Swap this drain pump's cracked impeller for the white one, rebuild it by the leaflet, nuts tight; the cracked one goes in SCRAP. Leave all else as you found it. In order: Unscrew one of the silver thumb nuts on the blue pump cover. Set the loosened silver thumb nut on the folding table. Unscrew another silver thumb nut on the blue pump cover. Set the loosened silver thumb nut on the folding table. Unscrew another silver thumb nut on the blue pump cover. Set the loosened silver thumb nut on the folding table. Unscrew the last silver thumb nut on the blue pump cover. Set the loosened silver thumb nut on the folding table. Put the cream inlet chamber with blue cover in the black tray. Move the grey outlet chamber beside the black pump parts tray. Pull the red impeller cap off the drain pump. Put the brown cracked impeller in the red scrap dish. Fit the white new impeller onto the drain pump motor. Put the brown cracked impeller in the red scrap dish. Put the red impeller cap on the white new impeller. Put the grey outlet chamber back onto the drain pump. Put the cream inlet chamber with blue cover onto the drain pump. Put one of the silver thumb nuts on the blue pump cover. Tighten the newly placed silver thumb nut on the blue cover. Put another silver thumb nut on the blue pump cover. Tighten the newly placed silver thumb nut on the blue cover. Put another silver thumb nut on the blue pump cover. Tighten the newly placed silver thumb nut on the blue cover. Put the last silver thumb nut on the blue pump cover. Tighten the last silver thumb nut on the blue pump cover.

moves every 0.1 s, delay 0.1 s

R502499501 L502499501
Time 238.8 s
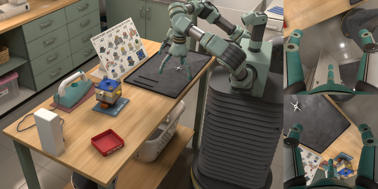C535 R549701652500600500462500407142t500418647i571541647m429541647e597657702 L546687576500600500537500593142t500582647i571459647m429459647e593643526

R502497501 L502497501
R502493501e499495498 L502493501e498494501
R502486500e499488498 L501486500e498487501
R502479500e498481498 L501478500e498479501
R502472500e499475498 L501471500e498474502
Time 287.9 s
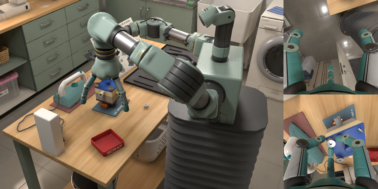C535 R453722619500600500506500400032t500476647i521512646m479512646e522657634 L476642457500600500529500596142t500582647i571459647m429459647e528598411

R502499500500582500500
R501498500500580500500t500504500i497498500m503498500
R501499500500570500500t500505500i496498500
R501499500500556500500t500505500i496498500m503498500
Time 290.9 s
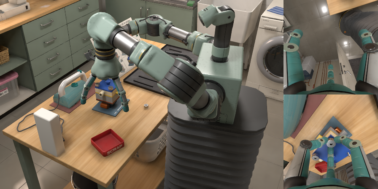C535 R453722619500600500599500485019t500484646i516509646m484509646e522653633 L476642457500600500528500596142t500582647i571459647m429459647e528598411

R503498501500418500500
R503498501500418500500
R502498502500418500500
R502498502500418500500
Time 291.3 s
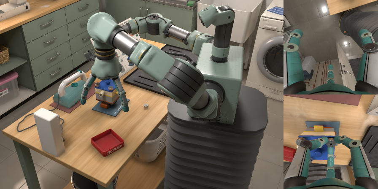C535 R453722619500600500575500566019t500484646i516509646m484509646e522651633 L476642457500600500528500596142t500582647i571459647m429459647e528598411

R502498502500418500500
R502498502500418500500
R502498502500420500500
R501498502500430500500
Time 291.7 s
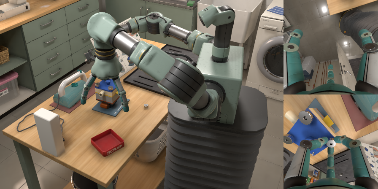C535 R453722619500600500499500600019t500484646i516509646m484509646e522650632 L476642457500600500528500596142t500582647i571459647m429459647e528598411

R501498502500443500500t500509496i488493494m513496494
R501498502500463500500t500503499i496498498m505498498
R501498502501479500500t500499500i501500500m499500500
Rt500498500i502501500m498501500
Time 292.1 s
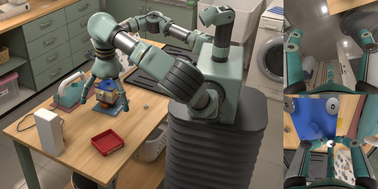C535 R453721619500600500438500578020t500483647i517509647m484509646e522649632 L476642457500600500529500596142t500582647i571459647m429459647e528598411

R501499501500499500500t500497500i502502500m497502500
R502499501500512500500t500497500i503502500m497503500
R502499500500527500500t500498499m498502500
R502499500500546500500t500498499
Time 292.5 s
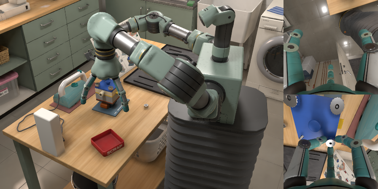C535 R453721619500600500434500575027t500479647i519511647m481510646e522649632 L476642457500600500528500596142t500582647i571459647m429459647e528598411

R502499500500562500500
R502499500500574501500t500498500m499501500
R502499500500579501500
R502499500500581501500
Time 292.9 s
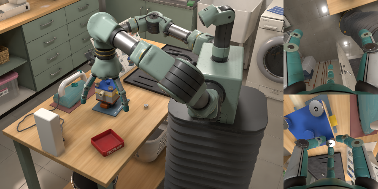C535 R453721619500600500483500599031t500477646i521511647m480511646e522649632 L476642457500600500528500596142t500582647i571459647m429459647e528598411

R502499500500582500500i500501500
R501499500500582500500e499510499
R501498500500583500500
R502499500500582500500
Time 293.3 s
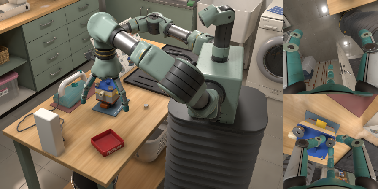C535 R453721619500600500564500577032t500476646i521512647m479512646e522651633 L476642457500600500528500596142t500582647i571459647m429459647e528598411

R502498500500582500500
R502498500500582500500
R502499500500582500500
R501499500500582500500
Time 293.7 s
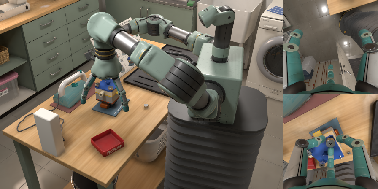C535 R453721619500600500600500501032t500476646i521512647m479512646e522653633 L476642457500600500528500596142t500582647i571459647m429459647e528598411

R501499500500583500500
R501499501500583500500
R502499500500583500500
R502499501500582500500
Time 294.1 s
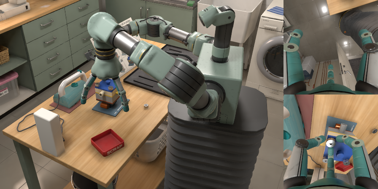C535 R453721619500600500565500424032t500476646i521512647m479512646e522655633 L476642457500600500528500596142t500582647i571459647m429459647e528598411

R502499500500582500500
R502498500500582500500
R502499500500582500500
R501499500500582500500
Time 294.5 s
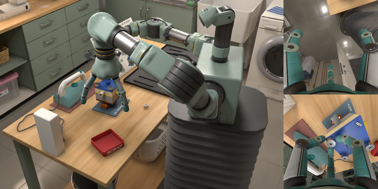C535 R453721620500600500484500401032t500476646i521512647m479512646e523658634 L476642457500600500528500596142t500582647i571459647m429459647e528598411

R501499500500580500500t500504500i496497500m503498500
R501499500500570500500i495497500m504498500
R502499500500556500500t500504500i495497500m504498500
R502499500500536500500t500504500i495497499m504498500
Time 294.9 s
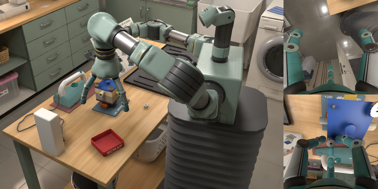C535 R453721619500600500416500446027t500479646i518511647m481511646e523660634 L476642457500600500528500596142t500582647i571459647m429459647e528598411

R502498500500520500500t500504500i499500499m504498500
Rt500505500m500499500
Rt500504498i491497496m505496497
R501499500t500507496i486493494m510493494
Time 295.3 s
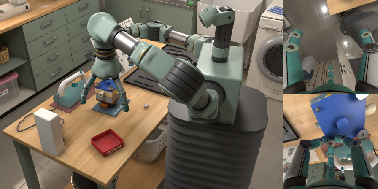C535 R453721619500600500403500475023t500482647i518510647m484510647e523661634 L476642457500600500528500596142t500582647i571459647m429459647e528598411

Rt500508496i485492493m512493494
hold
Rt500508496m511495495
R502498501500498500500
R502498501500488500500
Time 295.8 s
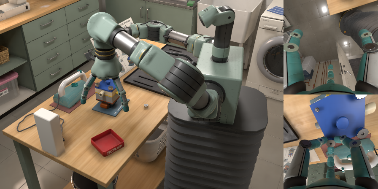C535 R453721619500600500403500476020t500482646i517509647m485509646e522661634 L476642457500600500528500596142t500582647i571459647m429459647e528598411

R502498501500474500500
R501498500500455501500
R501498500500438501500
R501498500500427500500
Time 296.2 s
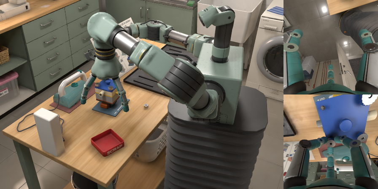C535 R453722619500600500410500456020t500482646i517509647m484508646e523661634 L476642457500600500528500596142t500582647i571459647m429459647e528598411

R501498501500421500500
R502498500500419500500t500509496i486492493m514496494
R502498500500418500500t500510495i484490492m515495492
R502498500500418501500t500511495i483489491m517494492
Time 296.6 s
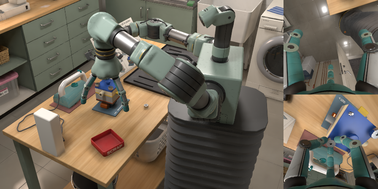C535 R453721619500600500468500405020t500483646i516509646m484508646e522658634 L476642457500600500528500596142t500582647i571459647m429459647e528598411

R502498500500417500500m517494491
R502498500500417500500i483490491
R502498500500417500500
R502498501500418500500
